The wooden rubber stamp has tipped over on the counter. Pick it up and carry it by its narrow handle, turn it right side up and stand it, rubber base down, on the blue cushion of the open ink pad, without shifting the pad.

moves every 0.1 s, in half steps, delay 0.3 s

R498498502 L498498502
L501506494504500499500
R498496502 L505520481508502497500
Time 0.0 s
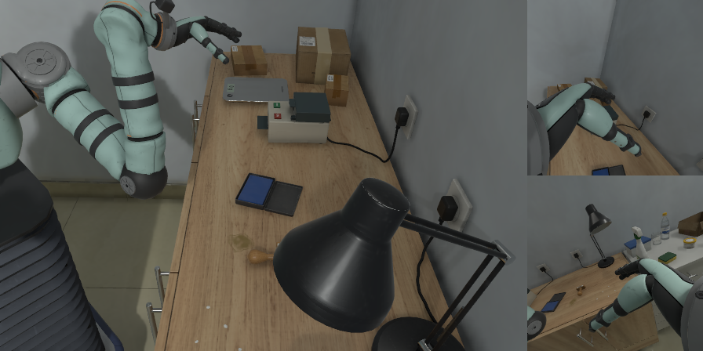C539 R417603331543546578585509448081t513490603i518589604m503590605e312613299 L489581451588546489483509402081t513510603i518411604m503411605e447635418

L509532468514506496500
L512540462521510495500
L514544457525514494500
L514546457528518496500e471568563
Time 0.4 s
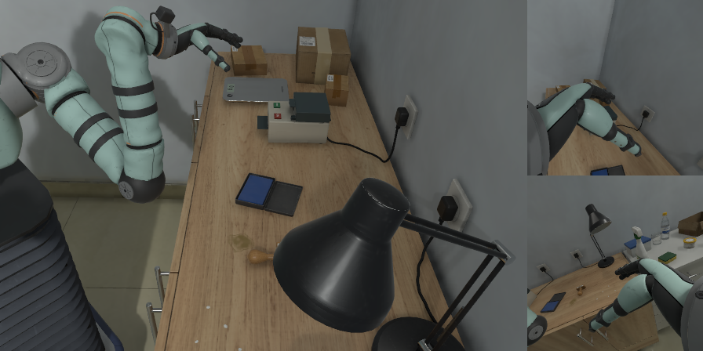C539 R417603331543546578585509448081t513490603i518589604m503590605e312613299 L490585446589545490482515403081t513510603i518411604m503411605e444643421

L512544460530520497500
L510540462530520497500
L508538462530520497500
L509536464530522499500
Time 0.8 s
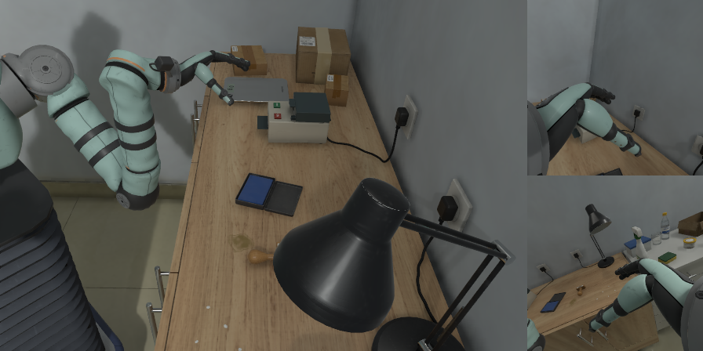C539 R417603331543546578585509448081t513490603i518589604m503590605e312613299 L493596437589544489471536411081t513510603i518411604m503411605e437658434

L507534467531522501500
L505534469531520501500
L506532471529522502500e499510561
L506530473529522502500
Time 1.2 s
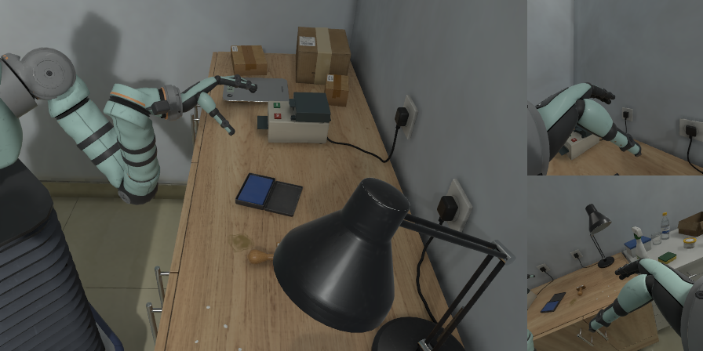C539 R417603331543546578585509448081t513490603i518589604m503590605e312613299 L495605428588546486459556428081t513510603i518411604m503411605e434665447

L504528475529522502500
L502526475529522502500
L502524475527522504500
L503524477527524504500
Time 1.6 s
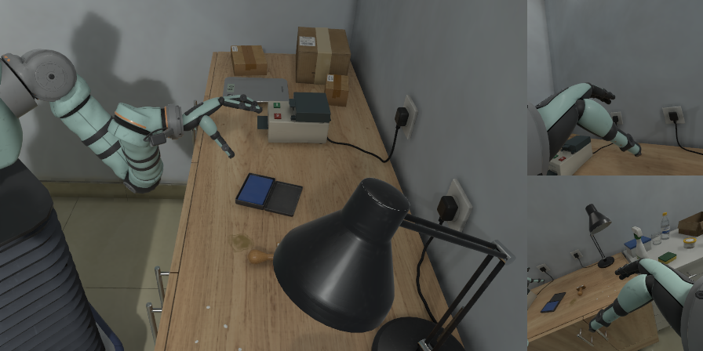C539 R417603331543546578585509448081t513490603i518589604m503590605e312613299 L497612421585551483449569450081t513510603i518411604m503411605e433666460

L501524480527524504500e512486553
L501524482527524504500
L501524482527524504500
L499522482527524504500
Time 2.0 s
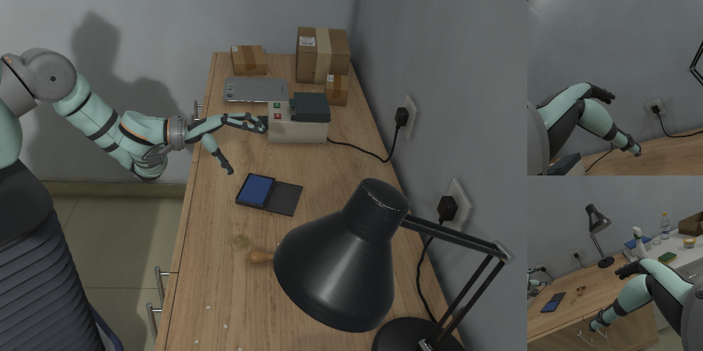C539 R417603331543546578585509448081t513490603i518589604m503590605e312613299 L497619416580557481440576475081t513510603i518411604m503411605e435664470

L499520484527524504500
L502520486527524504500
L502522486527524504500
L500522486527524504500e521462541
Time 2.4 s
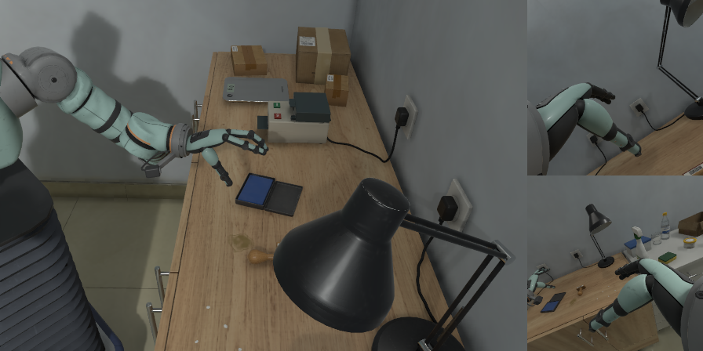C539 R417603331543546578585509448081t513490603i518589604m503590605e312613299 L498625411575563480436577503081t513510603i518411604m503411605e438660480

L498520486525526504500
L500520488525526504500
L500520490525526504500t500499500i500501500m500501500
L498520488525526504500
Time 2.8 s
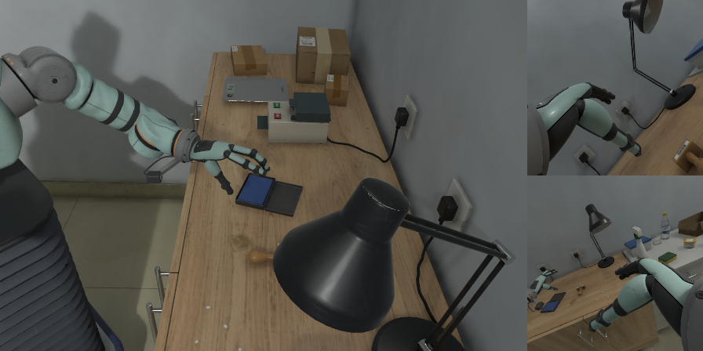C539 R417603331543546578585509448081t513490603i518589604m503590605e312613299 L498630408569569480437572530081t513510603i518411604m503411605e442652489

L498520490525526504500t500498500
L500522490525526502500t500497501i500503501
L500522490525526502500t500496501i500504501m500501500
L499522492525526502500t500492502i500506502m500502501
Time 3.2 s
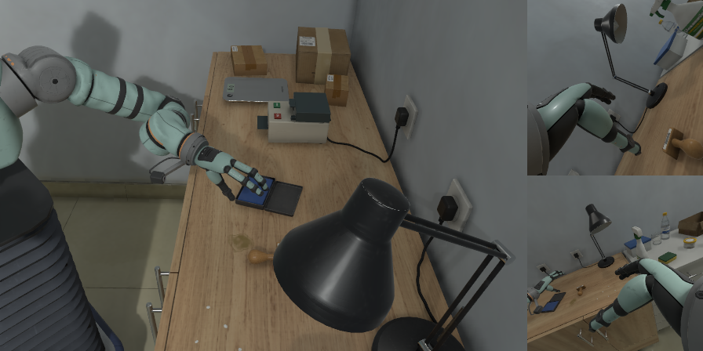C539 R417603331543546578585509448081t513490603i518589604m503590605e312613299 L498636405563575481444561555081t513509603i518412604m503411605e446642496

L499520492525526502500t500496500i500504500m500503500
L499520492525526502500t500497500i500503500m500505500
L501522494525528502500t500497499i500502499
L501522494523528503500i500503500m500505500
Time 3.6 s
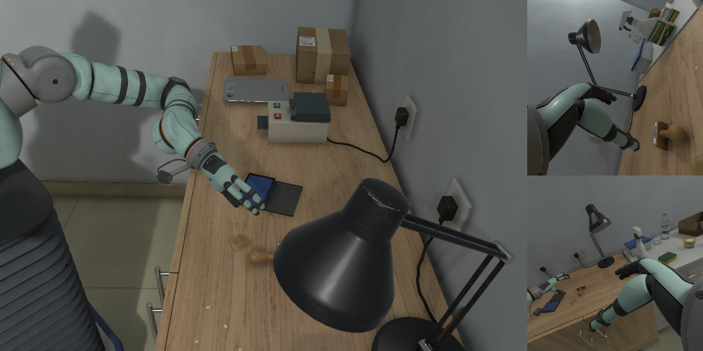C539 R417603331543546578585509448081t513490603i518589604m503590605e312613299 L498642403559579484456548576074t513503605i518418606m503413606e449632500

L499524494523528503500t500496500i500504500m500505500
L499526496523528503500i500504500m500505500
L501526496520526501500t500496500i500504500m500505500
L501528496518524499500i500503500m500505500
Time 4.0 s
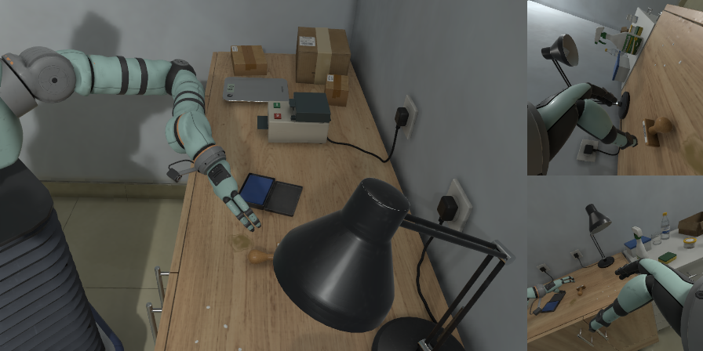C539 R417603331543546578585509448081t513490603i518589604m503590605e312613299 L499648402555583487473532591066t513499604i518422606m503419605e453621501

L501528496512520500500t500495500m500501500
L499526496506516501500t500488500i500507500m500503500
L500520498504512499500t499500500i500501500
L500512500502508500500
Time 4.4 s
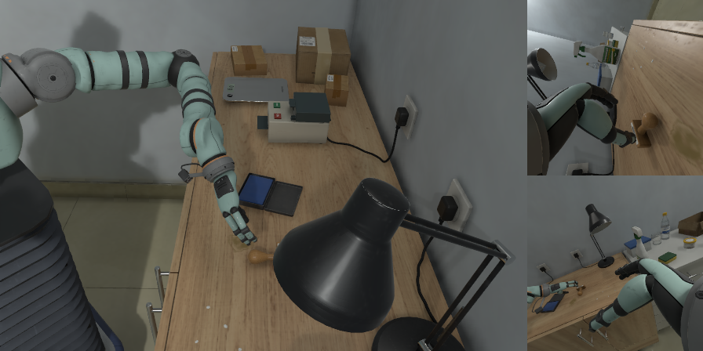C539 R417603331543546578585509448081t513490603i518589604m503590605e312613299 L499655401552584489491519598058t513495604i518426605m504424605e455616499

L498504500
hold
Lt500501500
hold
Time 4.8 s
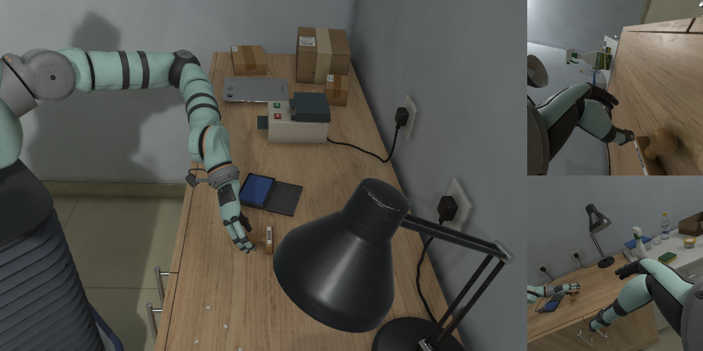C539 R417603331543546578585509448081t513490603i518589604m503590605e312613299 L500659400551585487497517598055t512494604i518427606m504426605e456616498

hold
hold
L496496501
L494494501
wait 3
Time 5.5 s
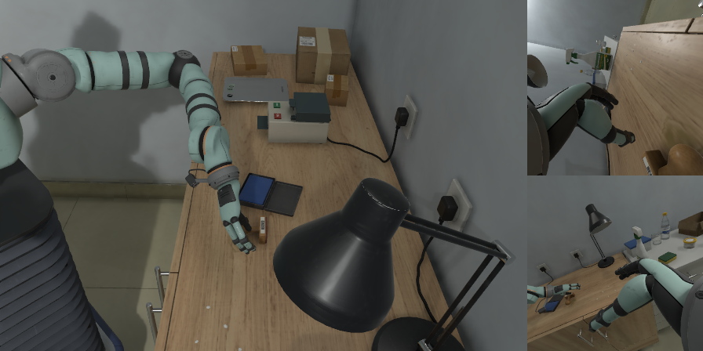C539 R417603331543546578585509448081t513490603i518589604m503590605e312613299 L500659400551585487497517598056t512495604i518427605m504426605e455616498

L490496516t500499500m500501500
L483496533t501494500i500503500m500502500
L476496550t500498500i500501500m500502500
L471498561t500496500i500502500
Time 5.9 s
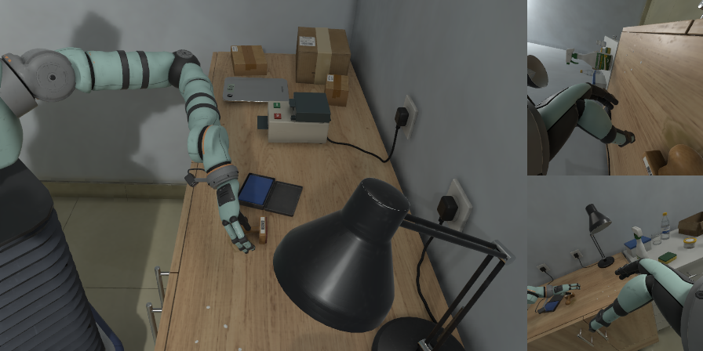C539 R417603331543546578585509448081t513490603i518589604m503590605e312613299 L499659401551585487497517598055t512495604i518427605m504427605e455615500

L470502564t500489499i500507499m500505499
L473510557t500498500i500501500m500501500
L486526537t500502500i501500500m500501500
L501538518i500498500
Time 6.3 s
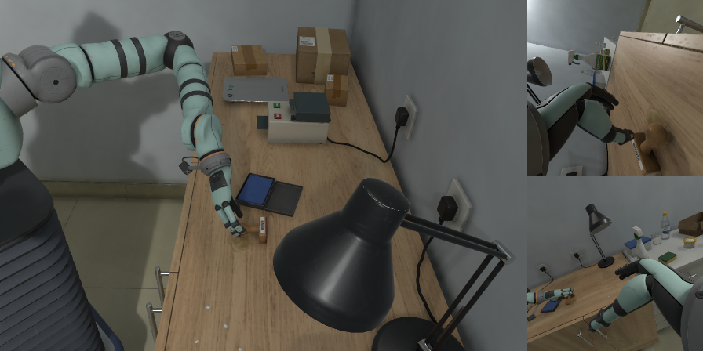C539 R417603332543546578585509448081t513490603i518589604m503590605e312613299 L493659414552585487497517598046t513489604i518430605m504429605e449605509

L507540505
L506534499t500501500i500501500m500501500
L506526499i500501500
L504518499t500497500i500503500m500503500
